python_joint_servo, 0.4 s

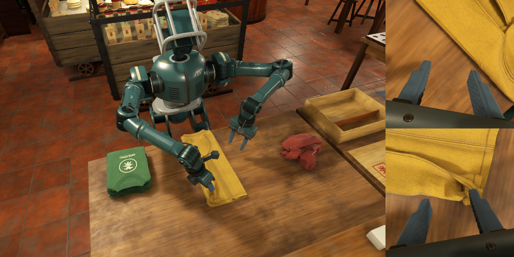R joints 100 17 -104 57 -61 76 -78, 595 -69 875, -1 31 -95, 92 38 12, 50. L joints 109 42 -104 104 -70 75 2, 450 130 894, 0 -22 -98, -83 -54 12, 50. Torso joints 263. Base. Camera 1102 -277 1691, -70 22 -68, 32 95 -2
right.servo_j([1.746, 0.302, -1.809, 0.992, -1.068, 1.324, -1.358])
right.gripper.move(0.050)
left.servo_j([1.909, 0.739, -1.815, 1.814, -1.222, 1.309, 0.037])
left.gripper.move(0.050)
torso.move(0.263)
base.move(0.000, 0.000, 0.000)

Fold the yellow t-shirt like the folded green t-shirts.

right.servo_j([1.730, 0.298, -1.800, 0.943, -1.035, 1.317, -1.259])
right.gripper.move(0.047)
left.servo_j([1.839, 0.675, -1.785, 1.606, -1.192, 1.277, -0.309])
left.gripper.move(0.046)
